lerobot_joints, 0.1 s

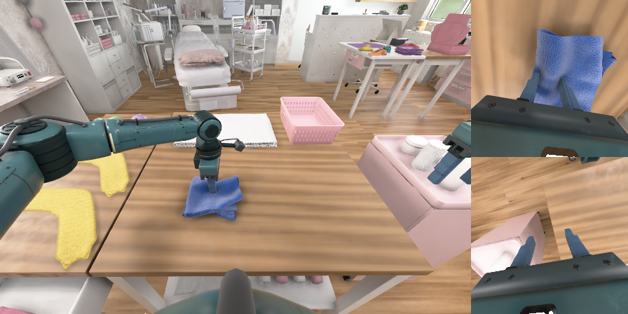R joints 76 81 -60 101 -89 107 -161, 391 -460 990, 0 0 -100, 1 100 0, 60. L joints 86 20 -98 78 90 -80 149, 513 70 833, -2 -2 -100, -100 0 2, 40. Torso joints 341. Base. Head 0 40. Camera 114 0 1279, 77 0 -64, 0 -100 0
{"right_j1.pos": 76.2, "right_j2.pos": 81.5, "right_j3.pos": -59.6, "right_j4.pos": 100.8, "right_j5.pos": -89.0, "right_j6.pos": 107.1, "right_j7.pos": -160.8, "right_grip.pos": 55, "left_j1.pos": 86.2, "left_j2.pos": 19.8, "left_j3.pos": -98.3, "left_j4.pos": 78.3, "left_j5.pos": 89.9, "left_j6.pos": -79.6, "left_j7.pos": 148.6, "left_grip.pos": 36, "t1.pos": 341.1, "forward.pos": 0.0, "left.pos": 0.0, "turn_left.pos": 0.0, "pan.pos": 0.1, "tilt.pos": 40.1}

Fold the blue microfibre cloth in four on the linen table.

{"right_j1.pos": 76.2, "right_j2.pos": 81.5, "right_j3.pos": -59.6, "right_j4.pos": 100.8, "right_j5.pos": -89.0, "right_j6.pos": 107.1, "right_j7.pos": -160.8, "right_grip.pos": 55, "left_j1.pos": 88.0, "left_j2.pos": 20.4, "left_j3.pos": -97.1, "left_j4.pos": 79.7, "left_j5.pos": 90.6, "left_j6.pos": -81.5, "left_j7.pos": 145.6, "left_grip.pos": 36, "t1.pos": 341.2, "forward.pos": 0.0, "left.pos": -0.2, "turn_left.pos": 0.0, "pan.pos": 0.1, "tilt.pos": 40.1}
